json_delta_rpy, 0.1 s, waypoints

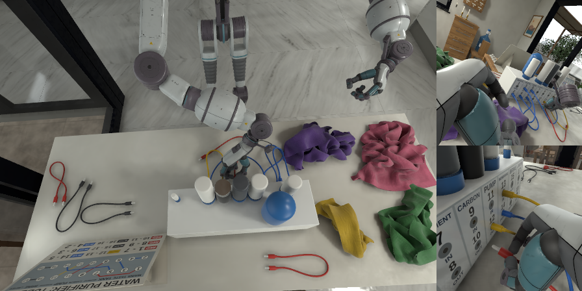R 753 -7 28, 46 4 -89, 11 -99 2, 0, tips 26 49 133, 27 77 135, 9 56 78. L 477 482 190, 8 -90 -43, -98 0 -19, 12, tips 24 -35 133, 26 -81 135, 8 -54 93. Base. Camera 1049 -53 970, -43 -2 -90, 6 100 -5

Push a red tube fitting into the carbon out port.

{"right": {"position": {"x": 9.7, "y": 2.3, "z": -1.8}, "rotation": {"roll": -0.3, "pitch": 1.8, "yaw": 3.7}, "thumb": {"thumb_x": 2.2, "thumb_y": 8.8, "thumb_z": -4.5}, "index": {"index_x": 0.8, "index_y": -9.1, "index_z": -4.0}, "middle": {"middle_x": 0.0, "middle_y": 0.0, "middle_z": 0.1}}, "left": {"position": {"x": 0.4, "y": -0.5, "z": 0.2}, "rotation": {"roll": -0.2, "pitch": 0.1, "yaw": -0.1}, "thumb": {"thumb_x": 0.4, "thumb_y": 0.7, "thumb_z": 0.1}, "index": {"index_x": 0.2, "index_y": -0.8, "index_z": 0.2}, "middle": {"middle_x": -0.1, "middle_y": -0.2, "middle_z": 1.5}}, "base": {"forward": 0.1, "left": 0.1, "turn_left": 0.0}}
